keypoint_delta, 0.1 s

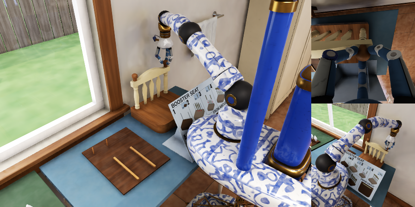R 42 591 1339, 0 100 1, 98 0 21, 25, tips 0 -20 146, 17 9 146, -20 9 146. Base. Camera 867, -2 55 83, 100 3 0

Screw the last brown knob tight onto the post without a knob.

R501498500516500520486501485t500511495i484495493m516494493 B500500500
